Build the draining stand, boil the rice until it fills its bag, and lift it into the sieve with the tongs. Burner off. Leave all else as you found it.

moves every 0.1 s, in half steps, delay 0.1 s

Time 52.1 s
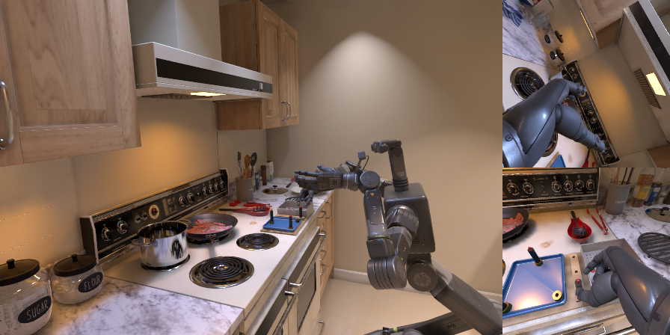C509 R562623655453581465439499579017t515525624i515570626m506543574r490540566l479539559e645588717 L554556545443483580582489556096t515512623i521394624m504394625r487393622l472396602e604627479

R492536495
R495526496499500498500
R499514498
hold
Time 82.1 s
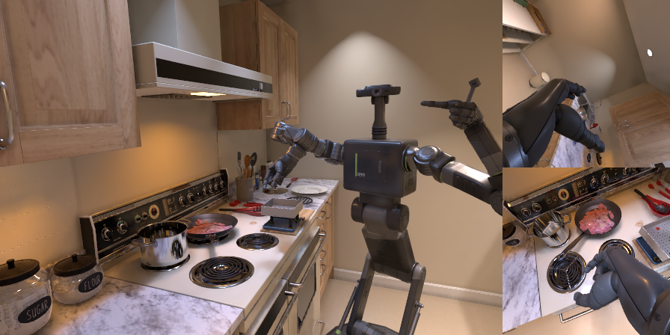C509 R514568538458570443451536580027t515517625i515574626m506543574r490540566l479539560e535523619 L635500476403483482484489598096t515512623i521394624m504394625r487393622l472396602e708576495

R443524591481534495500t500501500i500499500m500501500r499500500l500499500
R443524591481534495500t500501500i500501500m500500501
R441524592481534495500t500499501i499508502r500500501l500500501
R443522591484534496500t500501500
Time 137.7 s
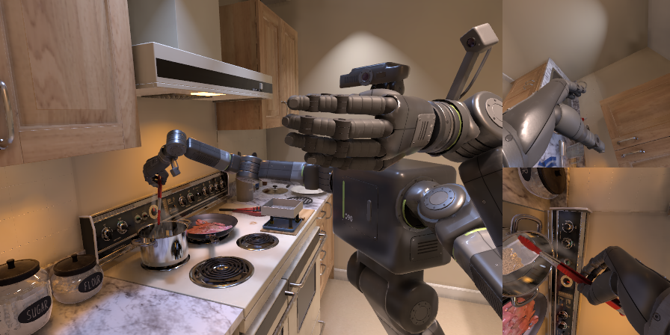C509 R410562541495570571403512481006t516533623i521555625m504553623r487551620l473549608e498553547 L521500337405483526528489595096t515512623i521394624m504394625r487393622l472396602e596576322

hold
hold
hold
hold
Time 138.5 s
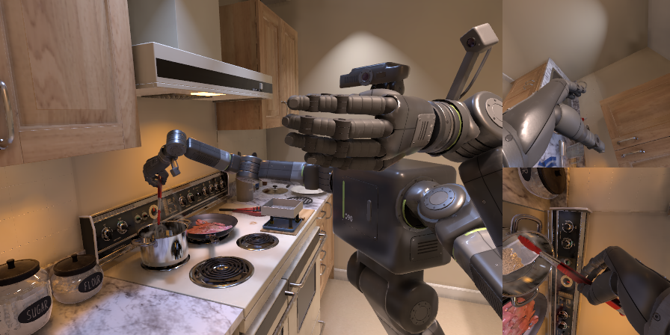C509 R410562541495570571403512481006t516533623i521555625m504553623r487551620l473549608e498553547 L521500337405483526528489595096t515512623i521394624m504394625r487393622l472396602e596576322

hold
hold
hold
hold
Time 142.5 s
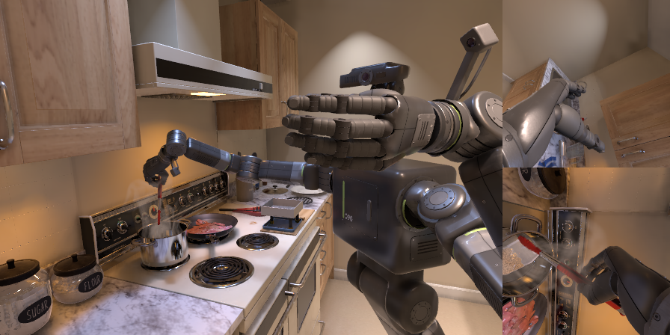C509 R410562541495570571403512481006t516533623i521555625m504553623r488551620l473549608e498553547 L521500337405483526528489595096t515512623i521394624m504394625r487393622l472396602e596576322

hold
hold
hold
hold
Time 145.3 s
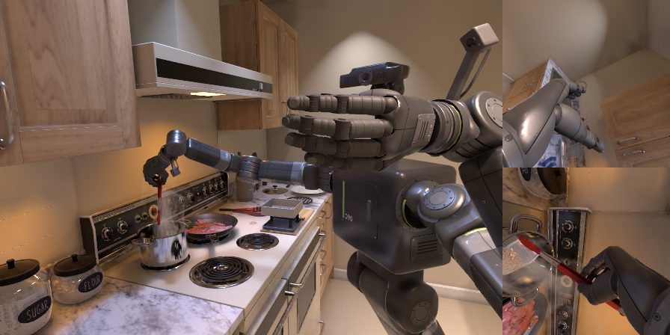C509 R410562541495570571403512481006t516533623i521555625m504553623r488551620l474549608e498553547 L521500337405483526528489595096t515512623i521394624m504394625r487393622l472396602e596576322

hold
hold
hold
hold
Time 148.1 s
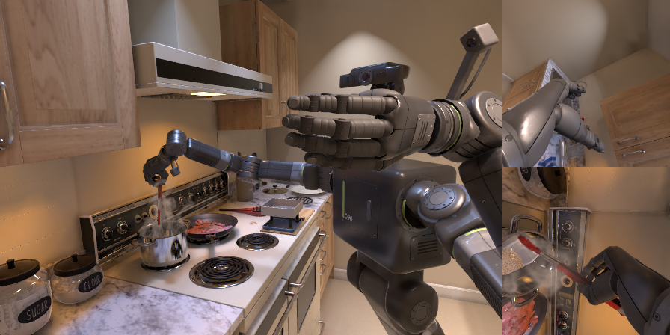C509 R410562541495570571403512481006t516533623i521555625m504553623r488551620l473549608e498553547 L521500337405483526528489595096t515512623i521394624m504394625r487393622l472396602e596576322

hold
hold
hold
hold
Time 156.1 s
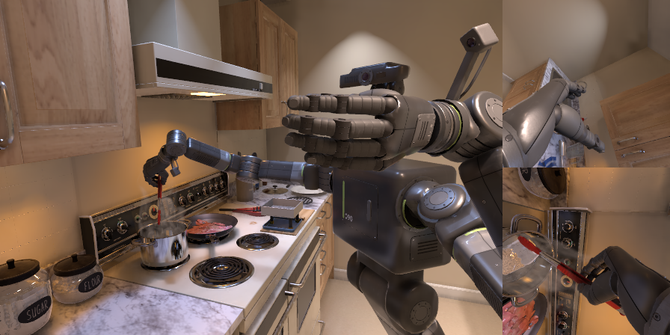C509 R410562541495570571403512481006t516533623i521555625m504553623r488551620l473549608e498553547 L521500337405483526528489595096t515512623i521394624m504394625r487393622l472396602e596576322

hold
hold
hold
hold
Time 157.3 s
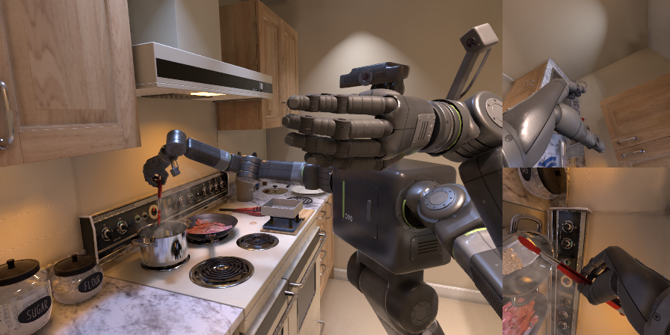C509 R410562541495570571403512481006t516533623i521555625m504553623r488551620l473549608e498553547 L521500337405483526528489595096t515512623i521394624m504394625r487393622l472396602e596576322

hold
hold
hold
hold
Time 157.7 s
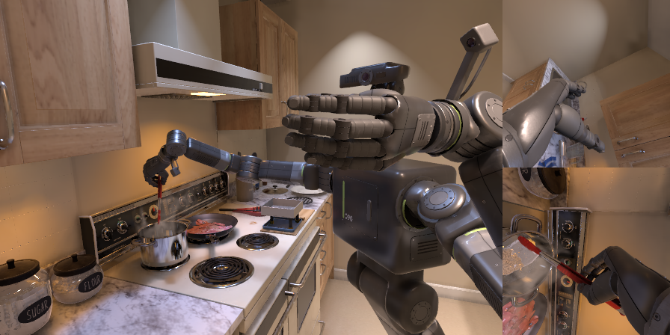C509 R410562541495570571403512481006t516533623i521555625m504553623r488551620l473549608e498553547 L521500337405483526528489595096t515512623i521394624m504394625r487393622l472396602e596576322

hold
hold
hold
hold
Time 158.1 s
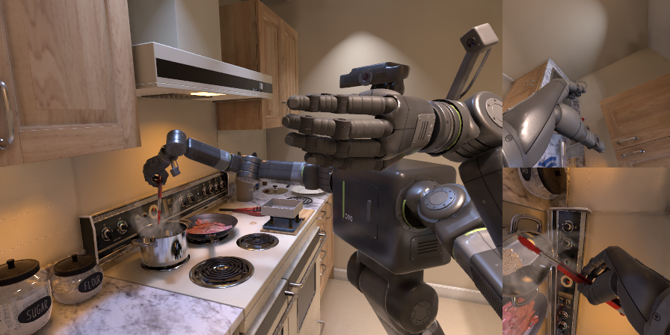C509 R410562541495570571403512481006t516533623i521555625m504553623r488551620l473549608e498553547 L521500337405483526528489595096t515512623i521394624m504394625r487393622l472396602e596576322

hold
hold
hold
hold
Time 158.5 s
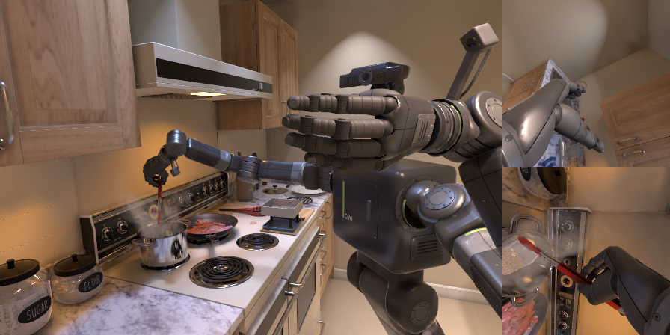C509 R410562541495570571403512481006t516533623i521555625m504553623r488551620l473549608e498553547 L521500337405483526528489595096t515512623i521394624m504394625r487393622l472396602e596576322

hold
hold
hold
hold
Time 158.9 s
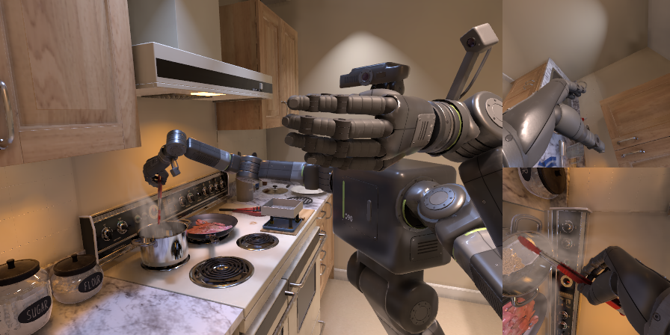C509 R410562541495570571403512481006t516533623i521555625m504553623r488551620l473549608e498553547 L521500337405483526528489595096t515512623i521394624m504394625r487393622l472396602e596576322

hold
hold
hold
hold
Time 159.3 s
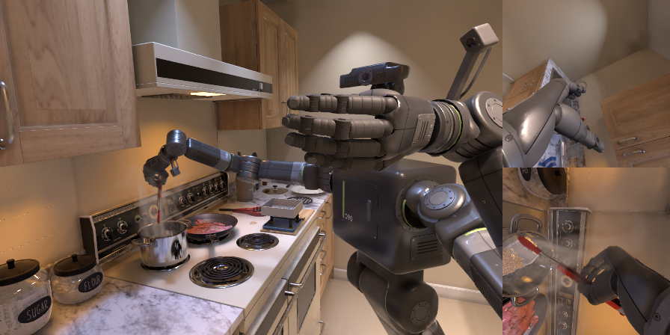C509 R410562541495570571403512481006t516533623i521555625m504553623r488551620l473549608e498553547 L521500337405483526528489595096t515512623i521394624m504394625r487393622l472396602e596576322

hold
hold
hold
hold
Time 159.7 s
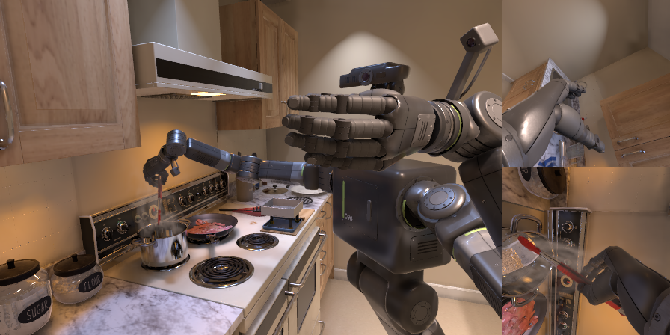C509 R410562541495570571403512481006t516533623i521555625m504553623r488551620l473549608e498553547 L521500337405483526528489595096t515512623i521394624m504394625r487393622l472396602e596576322

hold
hold
hold
hold
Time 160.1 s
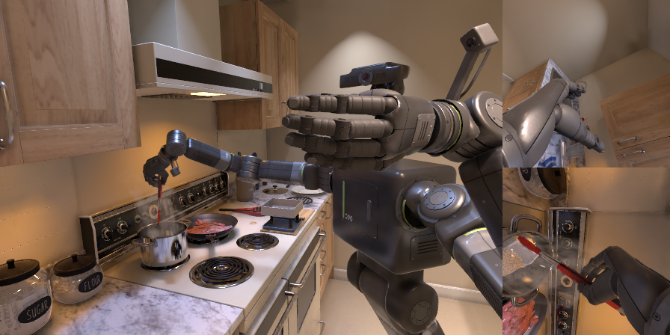C509 R410562541495570571403512481006t516533623i521555625m504553623r488551620l473549608e498553547 L521500337405483526528489595096t515512623i521394624m504394625r487393622l472396602e596576322

hold
hold
hold
hold
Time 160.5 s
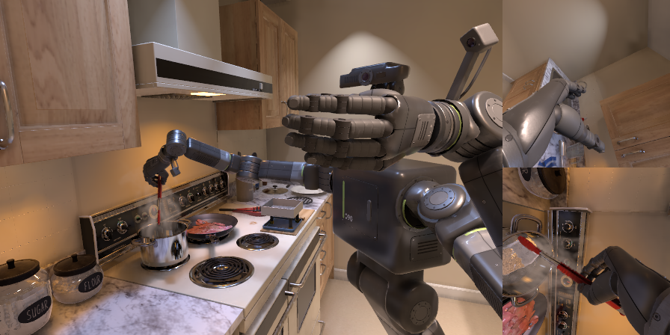C509 R410562541495570571403512481006t516533623i521555625m504553623r488551620l473549608e498553547 L521500337405483526528489595096t515512623i521394624m504394625r487393622l472396602e596576322

hold
hold
hold
hold
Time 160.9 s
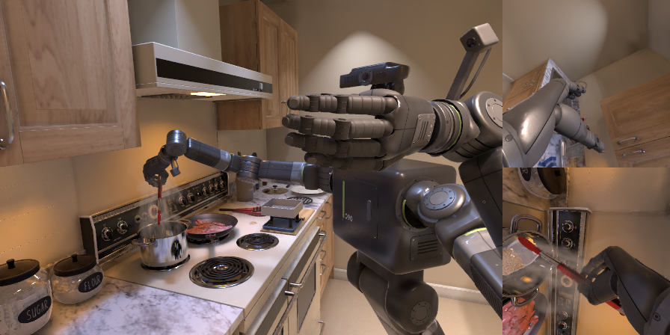C509 R410562541495570571403512481006t516533623i521555625m504553623r488551620l473549608e498553547 L521500337405483526528489595096t515512623i521394624m504394625r487393622l472396602e596576322

hold
hold
hold
hold
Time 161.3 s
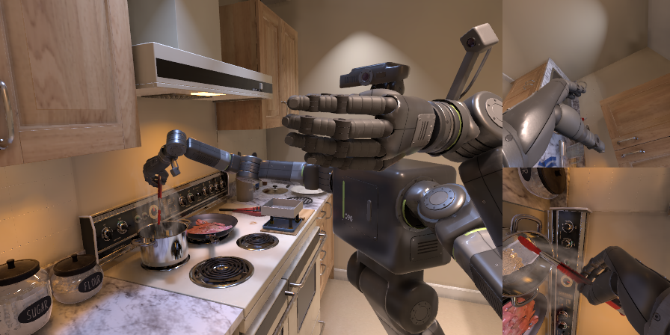C509 R410562541495570571403512481006t516533623i521555625m504553623r488551620l473549608e498553547 L521500337405483526528489595096t515512623i521394624m504394625r487393622l472396602e596576322

hold
hold
hold
hold
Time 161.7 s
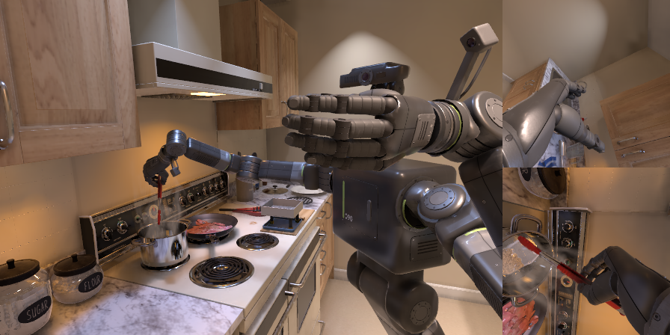C509 R410562541495570571403512481006t516533623i521555625m504553623r488551620l473549608e498553547 L521500337405483526528489595096t515512623i521394624m504394625r487393622l472396602e596576322

hold
hold
hold
hold
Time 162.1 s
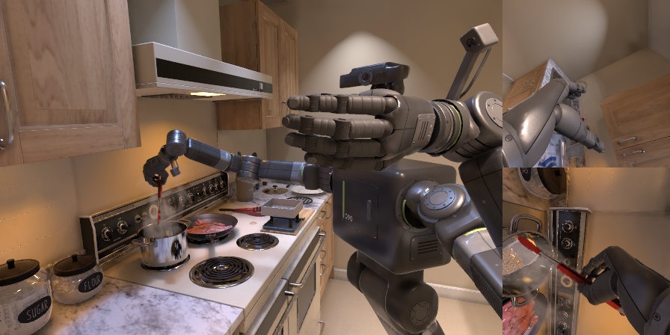C509 R410562541495570571403512481006t516533623i521555625m504553623r488551620l473549608e498553547 L521500337405483526528489595096t515512623i521394624m504394625r487393622l472396602e596576322

hold
hold
Rt500542476l502498499
hold
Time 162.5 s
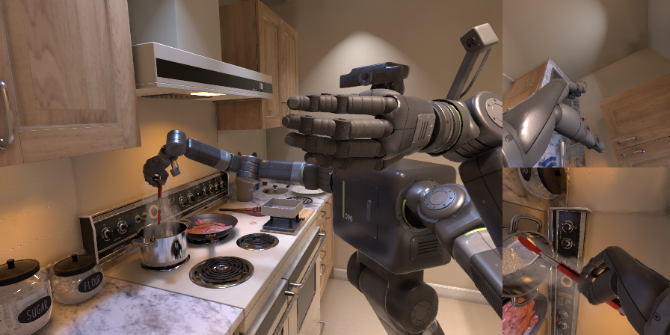C509 R410562541495570571403512481006t516533623i521555625m504553623r488551620l473549608e498553547 L521500337405483526528489595096t515512623i521394624m504394625r487393622l472396602e596576322

hold
hold
hold
hold
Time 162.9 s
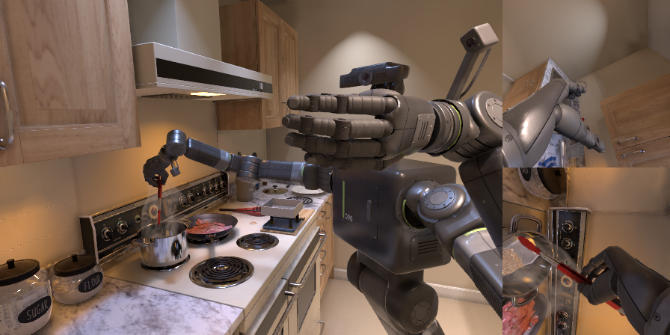C509 R410562541495570571403512481006t516533623i521555625m504553623r488551620l474549607e498553547 L521500337405483526528489595096t515512623i521394624m504394625r487393622l472396602e596576322

hold
hold
hold
hold
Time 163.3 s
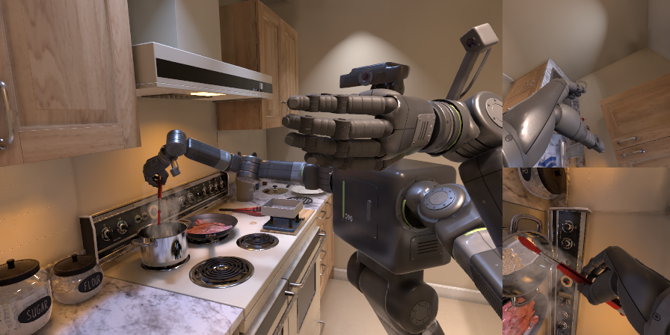C509 R410562541495570571403512481006t516533623i521555625m504553623r488551620l474549607e498553547 L521500337405483526528489595096t515512623i521394624m504394625r487393622l472396602e596576322

hold
hold
hold
hold
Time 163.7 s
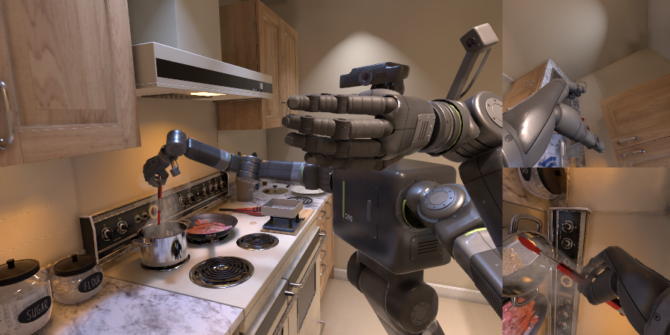C509 R410562541495570571403512481006t516533623i521555625m504553623r488551620l474549607e498553547 L521500337405483526528489595096t515512623i521394624m504394625r487393622l472396602e596576322

hold
Rl501499500
hold
hold
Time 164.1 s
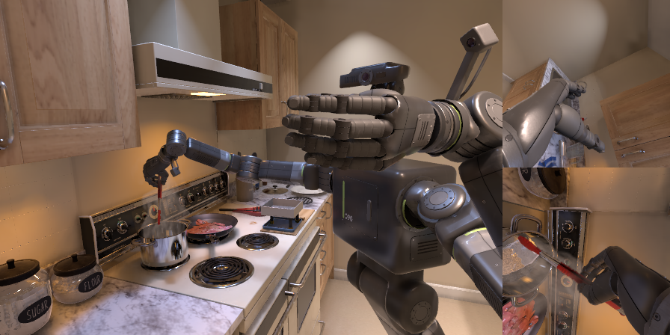C509 R410562541495570571403512481006t516533623i521555625m504553623r488551620l474549608e498553547 L521500337405483526528489595096t515512623i521394624m504394625r487393622l472396602e596576322

hold
hold
hold
hold
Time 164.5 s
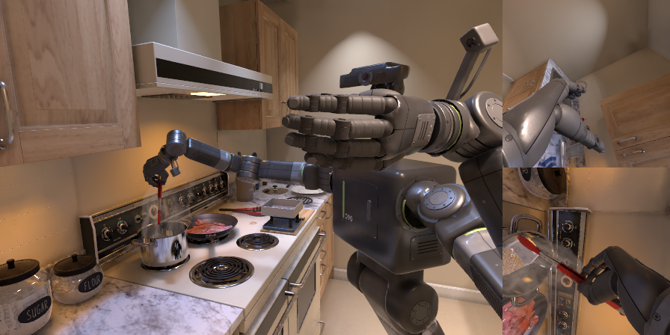C509 R410562541495570571403512481006t516533623i521555625m504553623r488551620l474549608e498553547 L521500337405483526528489595096t515512623i521394624m504394625r487393622l472396602e596576322

hold
hold
hold
hold
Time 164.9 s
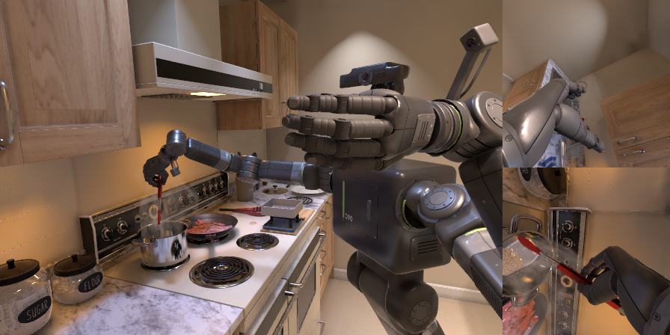C509 R410562541495570571403512481006t516533623i521555625m504553623r488551620l474549608e498553547 L521500337405483526528489595096t515512623i521394624m504394625r487393622l472396602e596576322

Rl500498499
hold
hold
hold
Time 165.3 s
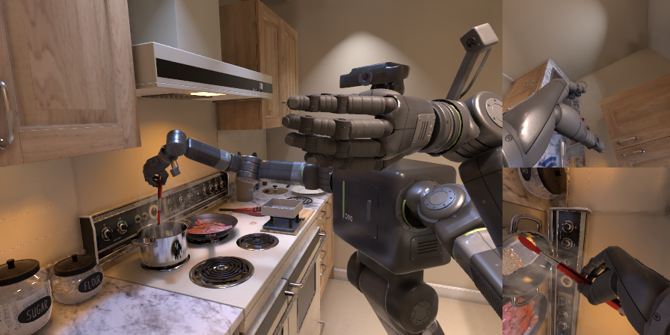C509 R410562541495570571403512481006t516533623i521555625m504553623r488551620l473549608e498553547 L521500337405483526528489595096t515512623i521394624m504394625r487393622l472396602e596576322

hold
hold
hold
hold
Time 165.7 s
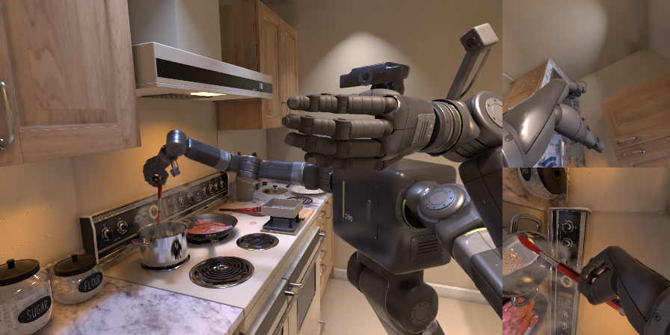C509 R410562541495570571403512481006t516533623i521555625m504553623r488551620l473549608e498553547 L521500337405483526528489595096t515512623i521394624m504394625r487393622l472396602e596576322

hold
hold
hold
hold
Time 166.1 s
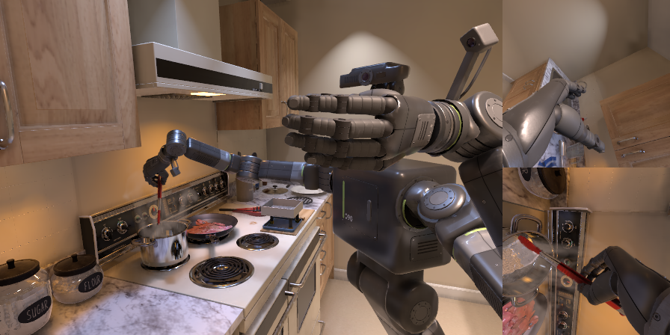C509 R410562541495570571403512481006t516533623i521555625m504553623r488551620l473549608e498553547 L521500337405483526528489595096t515512623i521394624m504394625r487393622l472396602e596576322

hold
hold
hold
hold
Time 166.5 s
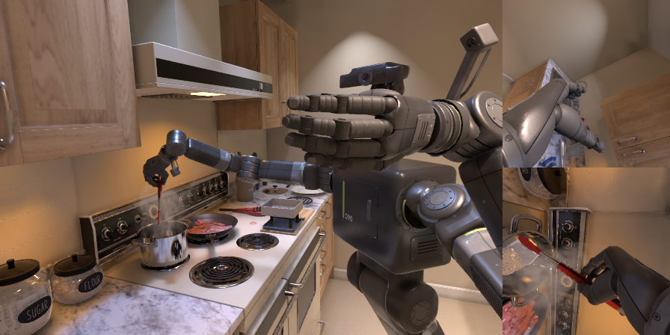C509 R410562541495570571403512481006t516533623i521555625m504553623r488551620l473549608e498553547 L521500337405483526528489595096t515512623i521394624m504394625r487393622l472396602e596576322

hold
hold
hold
hold
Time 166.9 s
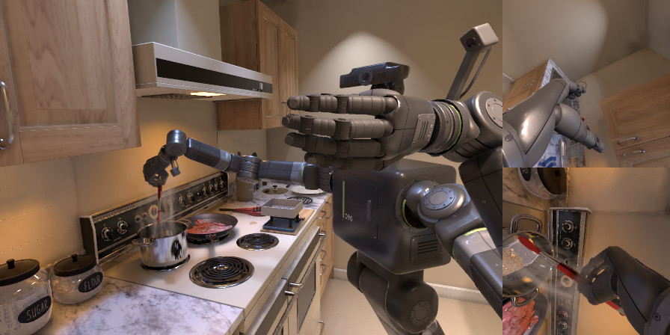C509 R410562541495570571403512481006t516533623i521555625m504553623r488551620l473549608e498553547 L521500337405483526528489595096t515512623i521394624m504394625r487393622l472396602e596576322

hold
hold
hold
hold
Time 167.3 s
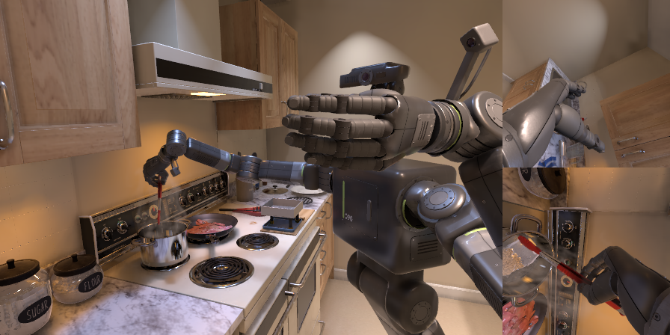C509 R410562541495570571403512481006t516533623i521555625m504553623r488551620l473549608e498553547 L521500337405483526528489595096t515512623i521394624m504394625r487393622l472396602e596576322

hold
hold
hold
hold
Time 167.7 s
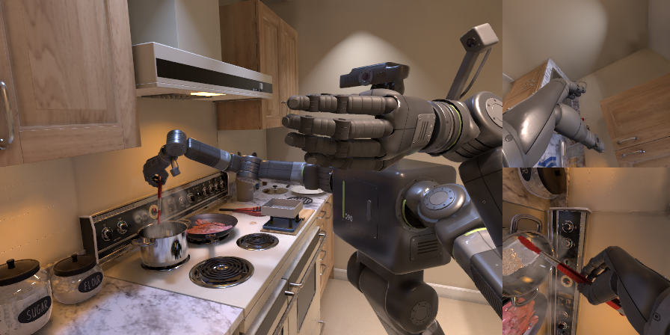C509 R410562541495570571403512481006t516533623i521555625m504553623r488551620l473549608e498553547 L521500337405483526528489595096t515512623i521394624m504394625r487393622l472396602e596576322

hold
hold
hold
hold
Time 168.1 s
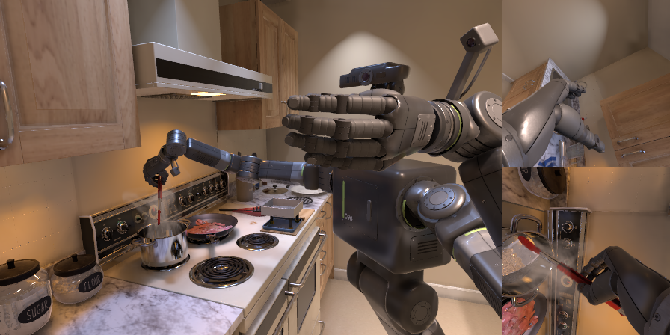C509 R410562541495570571403512481006t516533623i521555625m504553623r488551620l473549608e498553547 L521500337405483526528489595096t515512623i521394624m504394625r487393622l472396602e596576322

Rl502499499
hold
hold
hold
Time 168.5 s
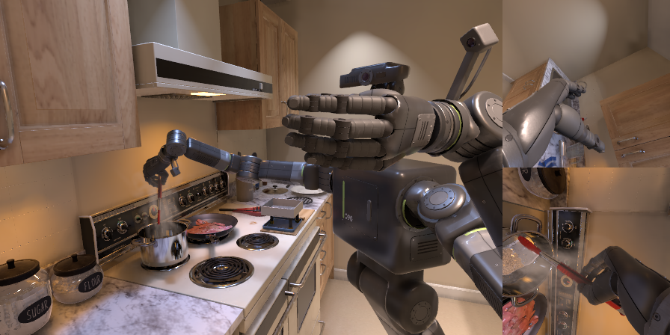C509 R410562541495570571403512481006t516533623i521555625m504553623r488551620l474549608e498553547 L521500337405483526528489595096t515512623i521394624m504394625r487393622l472396602e596576322

hold
hold
hold
hold
